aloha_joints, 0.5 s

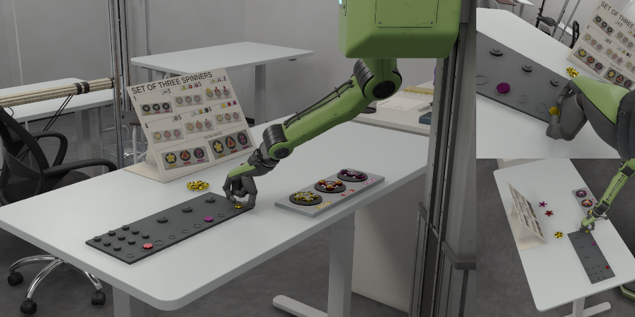R joints -21 34 76 -29 67, 311 -468 11, 6 6 -100, 70 -72 0, 14, tips 17 27 106, 17 67 108, 6 43 74, -10 40 66. Torso joints 907. Camera 283 1114 668, 2 -95 -32, -100 -2 0
[-0.373, 0.594, 1.324, -0.510, 1.177, 0.14, 0.017, 0.027, 0.106, 0.017, 0.067, 0.108, 0.006, 0.043, 0.074, -0.010, 0.040, 0.066, 0.907]

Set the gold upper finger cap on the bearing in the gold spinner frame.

[-0.357, 0.584, 1.286, -0.485, 1.164, 0.08, 0.017, 0.028, 0.106, 0.018, 0.062, 0.108, 0.006, 0.043, 0.074, -0.010, 0.040, 0.066, 0.907]
